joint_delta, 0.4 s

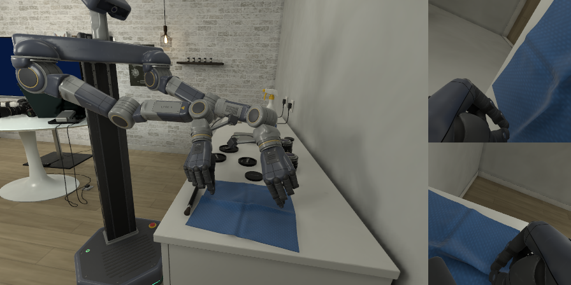R joints -52 71 37 26 -74 -77 99, 623 140 36, 25 16 -96, 61 -79 2, 0, tips 15 41 124, 17 52 125, 6 44 73, -10 40 65, -21 40 59. L joints 21 73 -57 29 70 -48 -59, 771 256 36, 31 26 -91, -67 75 -2, 0, tips 14 -41 124, 18 -52 125, 6 -44 68, -10 -41 61, -21 -40 55. Torso joints 548. Camera 1041 -164 346, -77 56 -31, 58 81 3

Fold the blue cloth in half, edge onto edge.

R499496500509502501484531t500473500i497527500m500499501r500500501l500500500 L497506512485517478485536t501530500i497469501m500500506r500502504l500500502
